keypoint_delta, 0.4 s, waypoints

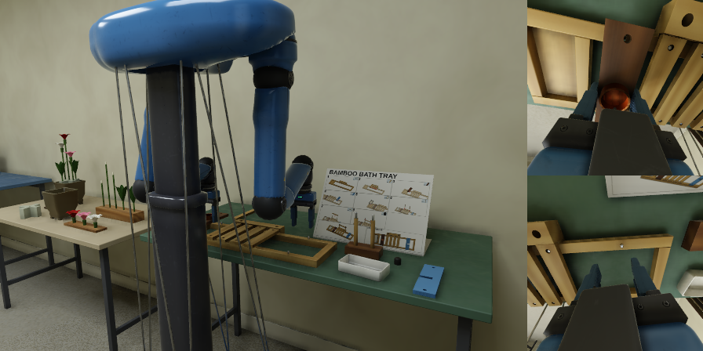R 137 414 1330, -1 100 0, 91 1 -41, 56. L -241 431 1485, 0 100 0, 86 0 -52, 57. Base. Camera 1306, 0 17 99, 100 2 0

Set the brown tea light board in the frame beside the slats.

R499500500 L500516501492500507508500497 B500500500
